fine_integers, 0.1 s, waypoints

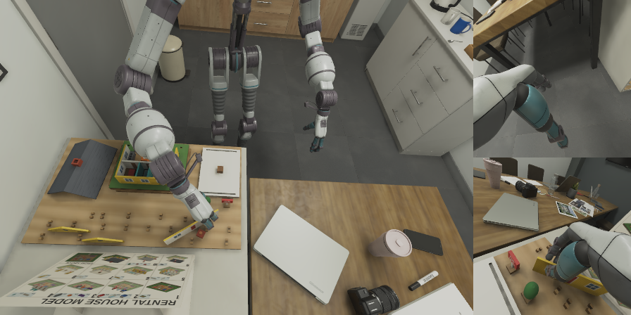R 710 -251 832, 1 22 -98, 94 34 8, 12, tips 21 42 154, 34 74 155, 9 74 155. L 304 390 620, -14 -9 -99, -99 -3 15, 119, tips 22 14 152, 30 -130 154, 6 -130 154. Base. Camera 964 -267 1661, -49 17 -85, 20 98 8
71029,-25053,83155,-17236,-24691,-2780,1167,2132,4196,15359,3354,7356,15509,870,7449,15490,30393,39036,62049,21424,-20655,-612,11900,2152,1359,15193,2989,-12963,15358,579,-13014,15447,0,0,0

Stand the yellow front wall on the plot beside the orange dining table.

71009,-25086,82863,-17214,-24649,-2809,0,2135,4913,15360,3353,6433,15509,870,6606,15489,30388,39040,62066,21403,-20722,-457,11900,2152,1359,15193,2989,-12961,15359,579,-13011,15448,10,30,1
